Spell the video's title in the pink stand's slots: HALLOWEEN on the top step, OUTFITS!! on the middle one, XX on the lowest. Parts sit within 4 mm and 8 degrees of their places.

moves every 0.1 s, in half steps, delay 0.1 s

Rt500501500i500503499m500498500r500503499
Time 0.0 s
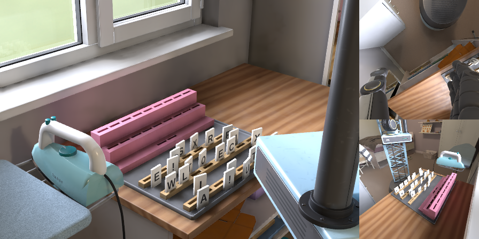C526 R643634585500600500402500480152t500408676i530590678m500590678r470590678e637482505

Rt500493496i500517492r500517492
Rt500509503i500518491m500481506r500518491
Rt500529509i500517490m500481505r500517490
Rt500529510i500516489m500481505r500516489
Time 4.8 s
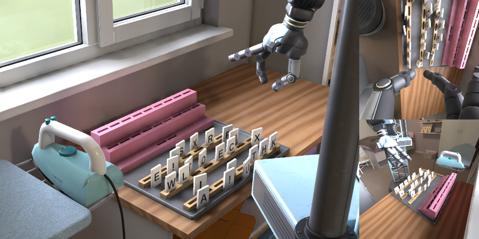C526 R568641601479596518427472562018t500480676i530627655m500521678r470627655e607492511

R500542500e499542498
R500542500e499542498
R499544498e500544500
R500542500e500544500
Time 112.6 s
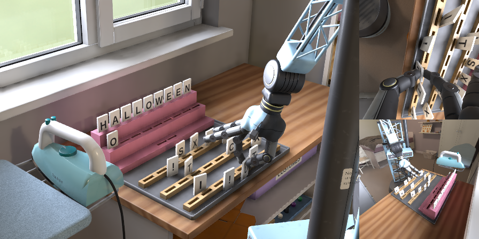C526 R553689573476596513417473548002t500492675i530627655m500517680r470627655e604528508

R498466501
R486442504
R471430508
R441434514502502504500
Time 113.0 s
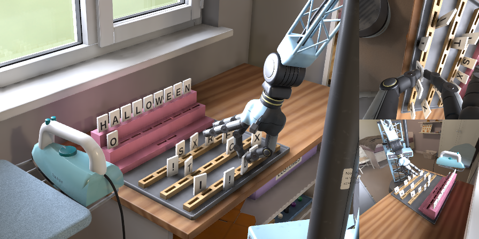C526 R552683573476596514417473548001t500493675i530627655m500518680r470627655e604525504

R416448518502504506500
R401462522503506507500
R395472524504508509500
R395480524503510512500
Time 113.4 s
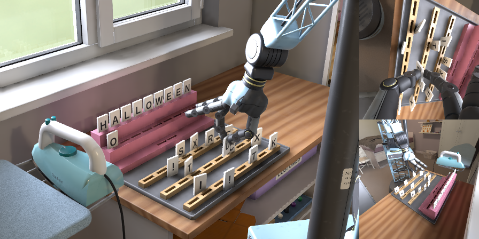C526 R536672577474595516419470550001t500493675i530627655m500518680r470627655e598522499

R395486524504510514500
R393490525505510513500
R394494527506510515500
R394496527506510515500
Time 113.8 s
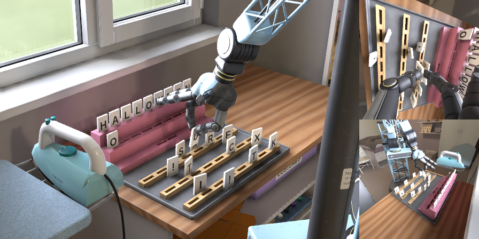C526 R514668582468593520425462555001t500493675i530627655m500518680r470627655e589525503

R396498526505508513500
R394502527505508511500
R392506528504506509500
R398508530503506507500
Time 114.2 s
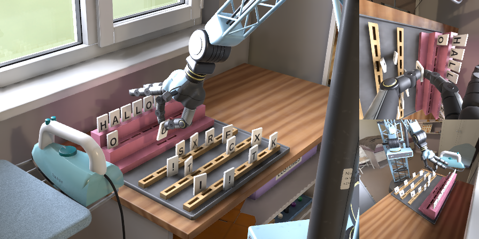C526 R492668587461589525432455558001t500493675i530627655m500518680r470627655e579530508

R406510529
R420514527
R438518524
R464516517
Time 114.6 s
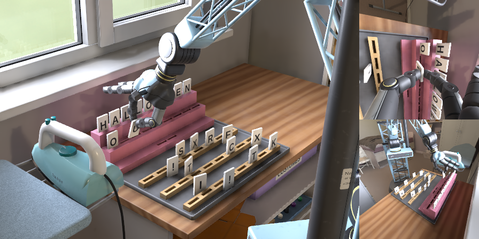C526 R472670593459588526435452559001t500493675i530627655m500518680r470627655e565536513

R480514510
R493508505
R498504501501500502500
R502500499
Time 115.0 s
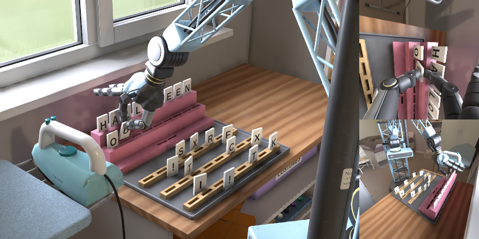C526 R467673596459587526435452559001t500493675i530627655m500518680r470627655e560540516

R503498501501500502500
hold
R500500500
hold
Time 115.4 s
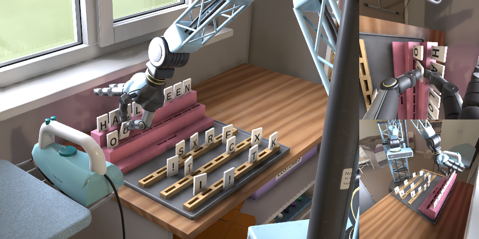C526 R467673596458587527436451559001t500493675i530627655m500518680r470627655e561540516

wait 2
R502500499499500498500
R502498499495498493500
R499498498491498489500
R498500501492500490500
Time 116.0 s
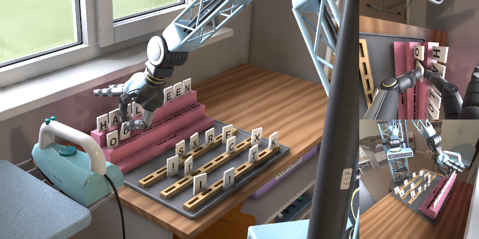C526 R467673596461589525434454559001t500493675i530627655m500518680r470627655e560540516

R497504499496500495500
R503508501
R503510503
R503510503
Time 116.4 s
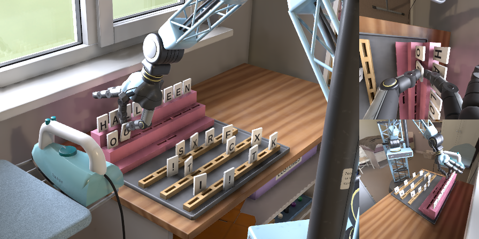C526 R467674596464590522432458560001t500493675i530627655m500518680r470627655e558541516

R501508502499500498500
R496508502497500493500
R492508501497500488500
R489508500499502487500
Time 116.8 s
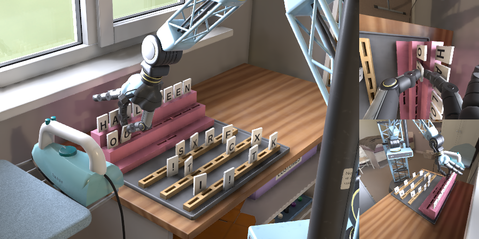C526 R467676596466592521431461561001t500493675i530627655m500518680r470627655e557543517

R493508499502502488500
R493506499502500490500
hold
hold
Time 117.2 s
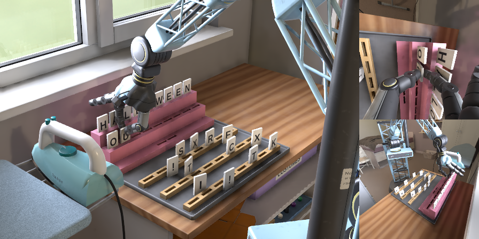C526 R465677596473594521429466561001t500493675i530627655m500518680r470627655e550544515

hold
hold
Rt500491500m500499500
Rt500493498m500499500
Rt500493498
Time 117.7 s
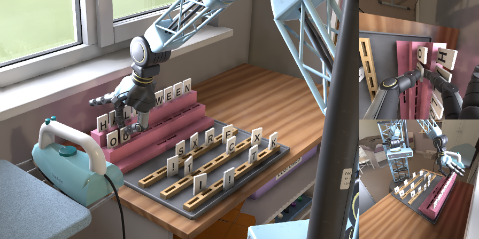C526 R465677596474594522429466561003t500492675i530627655m500518680r470627655e549544514

Rt500493500m500499500
Rt500497501m500499499
Rt500499502m500498499
Rt500501501
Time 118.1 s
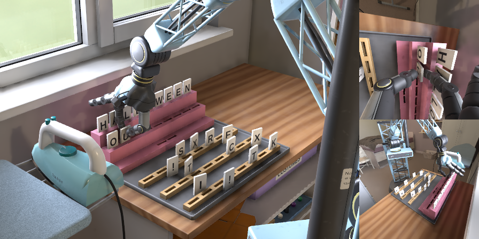C526 R465677596474594522428466561011t500484674i530627655m500518680r470627655e549545514

Rm500497499
Rm500496499
hold
Rm500496499
Rm500496499
R502498499
R502484499
R506472500
R533466497m500496499
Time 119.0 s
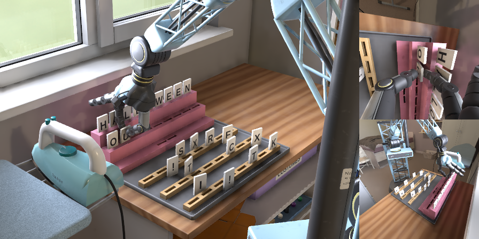C526 R465676596474594522428466561010t500485674i530627655m500518680r470627655e549544514

R567472494
R595482495t500499501m500501500
R606492495499500498500t500497501m500504499
R611500495t500496501m500505499
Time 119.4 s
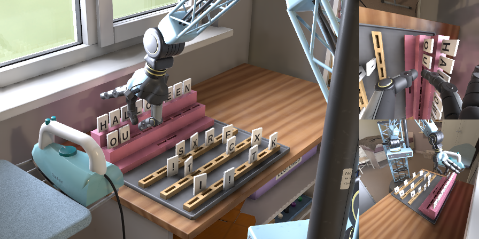C526 R477671595473594522429465561007t500485675i530627655m500515679r470627655e558538511

R610502493497500497500t500496501m500504499
R611504495497502497500
R610506493496500495500m500502500
R610508493t500498500
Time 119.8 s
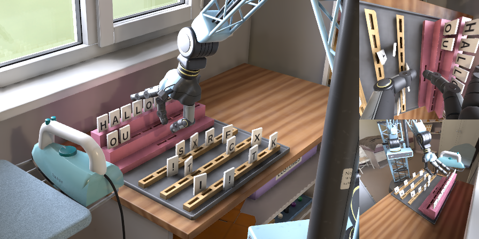C526 R500671594475594521428467561015t500481676i530627655m500519678r470627655e571532509

R611508495497500497500
R611510495497502497500t500499500
R611510495
R610512493497500497500
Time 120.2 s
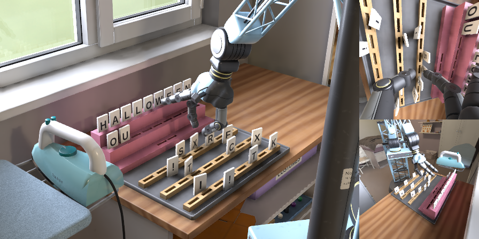C526 R522673593477595520428470562018t500479676i530627655m500520678r470627655e583528507

R610514493
R604518494498500496500
R597518494
R583518496
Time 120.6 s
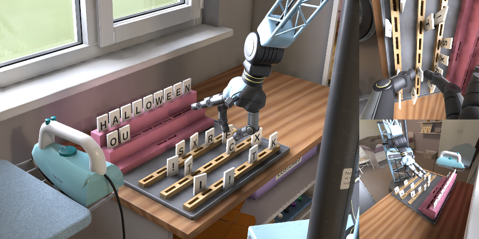C526 R545676591478596519427471562018t500479676i530627655m500521678r470627655e594526506

R568518496
R542518498
R521516498
R506510500
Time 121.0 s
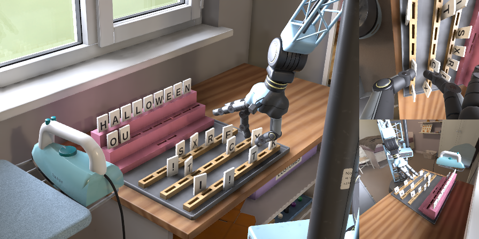C526 R559680590479596519427472562018t500479676i530627655m500521678r470627655e601527507

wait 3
R500500500
hold
hold
R500510500
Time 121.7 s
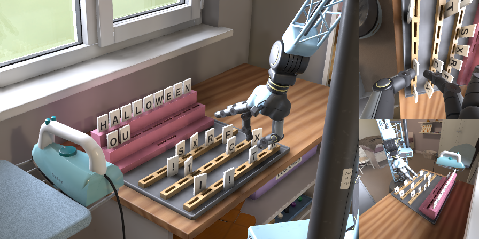C526 R560681590479596519427472563018t500479676i530627655m500521678r470627655e602527508

R500522500
R500530500498500501500
R500530500
R501524502
